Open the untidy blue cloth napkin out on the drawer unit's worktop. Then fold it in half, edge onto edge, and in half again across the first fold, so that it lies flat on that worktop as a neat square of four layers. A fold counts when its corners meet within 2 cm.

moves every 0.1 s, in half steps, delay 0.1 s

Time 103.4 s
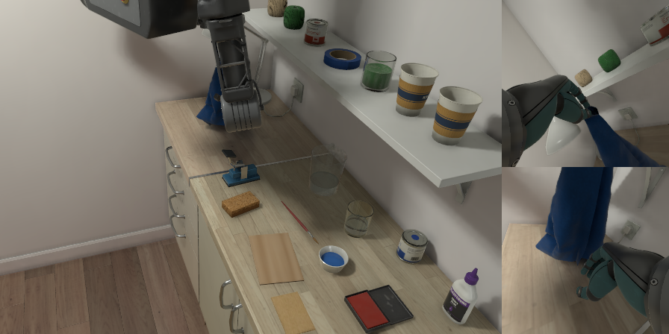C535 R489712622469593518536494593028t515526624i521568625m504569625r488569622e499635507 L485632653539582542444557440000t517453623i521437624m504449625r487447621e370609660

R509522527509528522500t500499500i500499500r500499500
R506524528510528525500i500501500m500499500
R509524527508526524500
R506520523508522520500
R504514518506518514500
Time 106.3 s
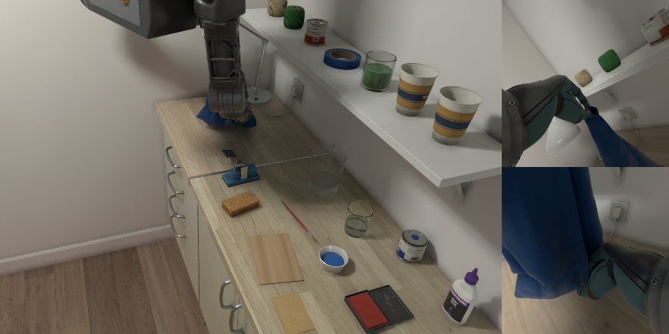C535 R488720644454579540565500576019t515529624i521563625m504563625r488563622e489635530 L485632653539582542444557441000t517453623i521437624m504449625r487447621e370609660

Rt500503500i500495500m500495500r500495500
Rt500503500i500495500m500495500r500495500
Rt500503500i500495500m500495500r500495500
Rt500503500i500495500m500495500r500495500
Rt500504500i500494500m500495500r500495500
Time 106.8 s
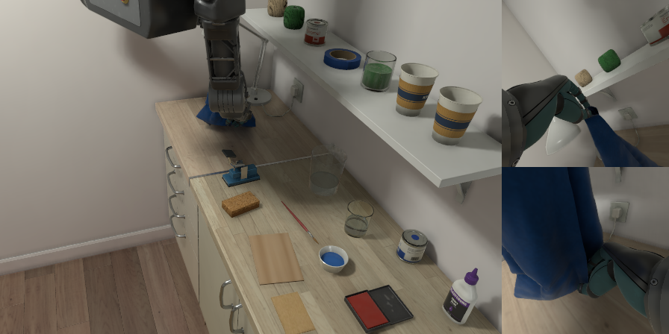C535 R488720644454579540565500576008t515533624i521556626m504555625r488556622e489635530 L485632653539582542444557441000t517453623i521437624m504449625r487447621e370609660

Ri500495500m500496500r500496500
Rt500504500i500494499m500495500r500495500
Rt500504501i500494499m500495500r500495500
hold
Rt500506500
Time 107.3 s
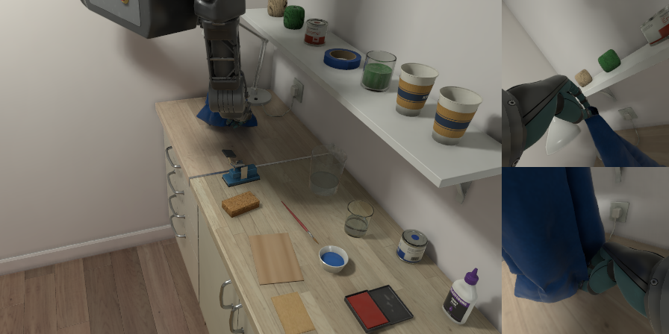C535 R488720644454579540565500576000t515537625i521549625m504548626r488549622e489635530 L485632653539582542444557441000t517453623i521437624m504449625r487447621e370609660

Rt500509499
Rt500508499
Rt501510497i499495498m500497498
Rt501514495i499492497m500495498
Rt501516494i499490496m501494497
hold
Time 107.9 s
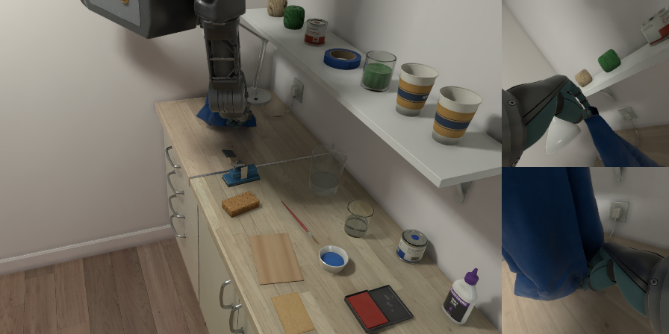C535 R488720644454579540565500576000t515538626i522549625m503547626r488547622e489635530 L485632653539582542444557441000t517453623i521437624m504449625r487447621e370609660

R500496496499498497500t501513495i499495498m501499498r499502500
R502492487496494494500t500502498i499506501m500509500r499511501 L499500502499498502500
R503482472490490488500t500492499i500516501m499517500r500516501 L496500504500496504500
R505470458485484481500t500489499i500518501m500515500r500518501 L493500505501494507500
R503462450483482476500t500488500i499517500m500512500r501511499 L489500508501492512500
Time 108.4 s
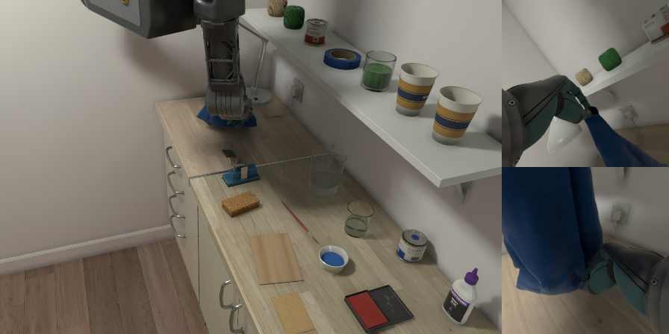C535 R489717640457583534561499579007t515535624i522556627m504559626r487560623e488636526 L484632654537583542444556439000t517453623i521437624m504449625r487447621e370609660

R506458447482480473500t500494500i499508499 L488500510500488513500
R505454451482480473500 L487502513499486515500
R502452452484482474500i500499499e509498451 L485502512499486515500
R499442448487488473500e515496443 L485502512501488516500
R500430442489496468500e505494436 L487502512501488516500
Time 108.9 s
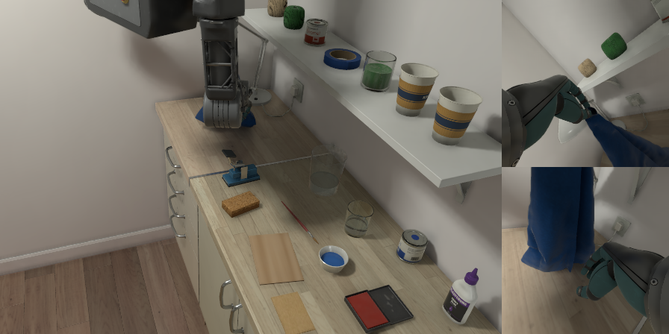C535 R491706626474595515548499588026t515526624i521567625m504567625r488567622e487636511 L480633657522587545444549433000t517453623i521437624m504449625r487447621e374611659

R500418437490500466500 L487502512499486515500
R497410440491502464500e459492439 L486502511499486515500
R496404442492502462500e454490445 L485504512500488513500
R496404442492502462500 L481504515501492512500
R497408449491500464500 L474504521499492511500
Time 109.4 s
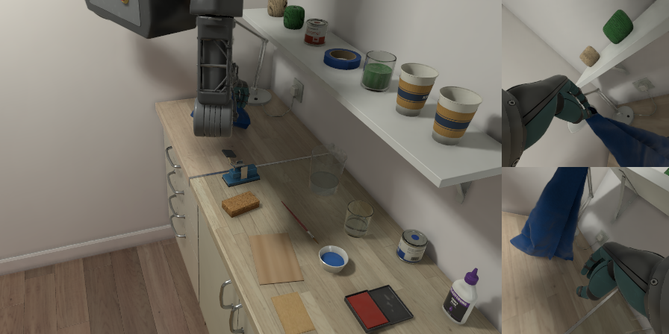C535 R492683610505600507547491588026t515526624i521567625m504567625r488568622e482634495 L476634660505588547446542427000t517453623i521437624m504449625r487447621e378613658

R496416460493500470500 L468506524497492510500
R496430469501502471500 L464508527498492508500e473478513
R496446473513504473500 L461512529497494510500
R494454477523502476500 L458512530497492510500
R493454479528502476500 L460512527497492510500
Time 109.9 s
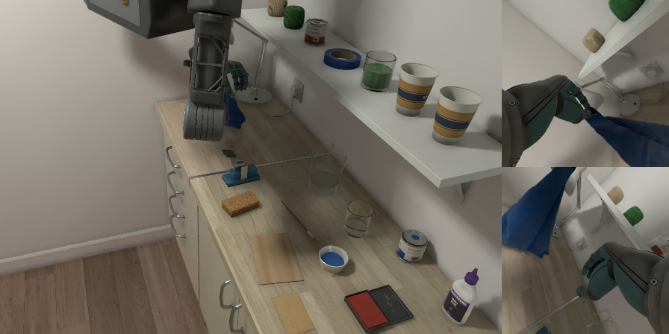C535 R492664601531594510545476586026t515526624i521567625m504567625r488568622e477631486 L467636667495589545447536423000t517453623i521437624m504449625r487447621e373609661

R495454479529502474500 L463510524496492509500
R493454483529502474500e506480461 L466510523493490510500
R495454484529502474500e513484466 L471510521490490511500
R495454484529502474500 L475510519488490510500
R494456486529502474500 L479508516492492507500
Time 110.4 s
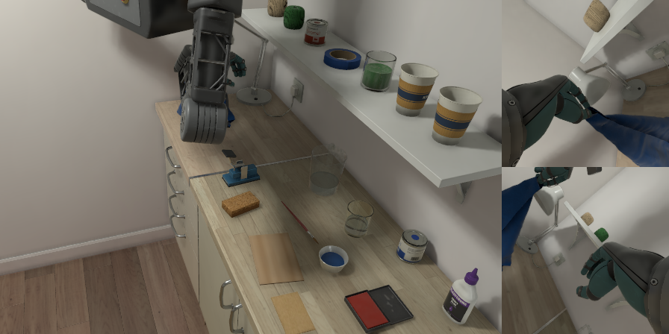C535 R491651597551580531538446575026t515526624i521567625m504567625r488568622e477626474 L457639672483591538451526417000t517453623i521437624m504449625r487447621e367604662

R496454487529502474500 L482508513493492505500
R497462487524502479500 L487506509496494504500
R497472492519502485500 L491504504496496503500
R497486496511502492500
R500494500 L499500502
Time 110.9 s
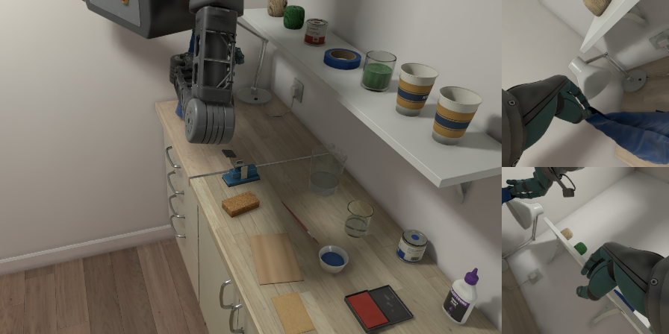C535 R490641594565561545527426561026t515526624i521567625m504567625r488568622e481624470 L453640675478592533455520413000t517453623i521437624m504449625r487447621e365602663

hold
hold
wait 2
R501510503495498506500 L506498496501502498500
R504522506489498513500 L516494490502506496500
R505536512481498520500 L532490480504510491500
